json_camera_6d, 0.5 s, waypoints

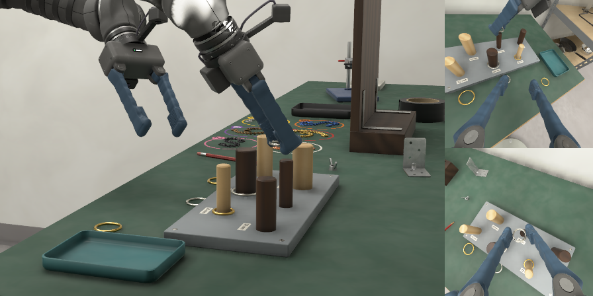R 86 -15 1071, 52 76 38, 33 23 -92, 31. L -98 -38 1168, 38 78 -50, -80 0 -60, 50. Camera 332, 0 -98 -21
{"right": {"position": [0.086, -0.015, 1.071], "rotation": [0.786, -0.604, 0.131, 0.330, 0.231, -0.915], "gripper": 0.031}, "left": {"position": [-0.098, -0.038, 1.168], "rotation": [0.466, -0.629, -0.622, -0.798, 0.005, -0.603], "gripper": 0.050}}

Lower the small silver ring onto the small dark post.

{"right": {"position": [0.095, 0.001, 1.068], "rotation": [0.783, -0.616, 0.085, 0.289, 0.239, -0.927], "gripper": 0.023}, "left": {"position": [-0.096, -0.042, 1.154], "rotation": [0.509, -0.647, -0.569, -0.733, 0.022, -0.680], "gripper": 0.050}}
